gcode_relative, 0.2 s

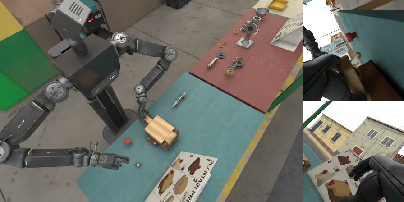R 469 -236 171, 56 36 -74, 63 39 67, 40, tips 13 13 104, 20 66 105, 5 66 105, -9 34 56, -18 33 50. L 391 28 72, 93 -9 -35, 10 100 -1, 34, tips 14 -14 105, 21 -61 106, 6 -61 106, -9 -36 47, -18 -35 43. Base. Camera 721 -224 923, -40 37 -84, 77 63 -9

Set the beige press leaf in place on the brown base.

T1 G91 G1 X0.0 Y0.0 Z0.0 A0.0 B0.0 C0.0 S20.1
T1 M100 (thumb) 0.6 10.0 -1.5
T1 M100 (index) 0.0 -6.0 -0.5
T1 M100 (middle) 0.0 -5.0 -0.9
T1 M100 (ring) 0.0 0.0 -1.0
T1 M100 (little) 0.1 0.0 -1.0
T2 G91 G1 X0.3 Y-0.2 Z-0.3 A-0.2 B-0.1 C0.0 S36.7
T2 M100 (thumb) 0.0 2.2 0.1
T2 M100 (index) 0.1 -1.1 0.1
T2 M100 (middle) 0.1 -1.1 0.2
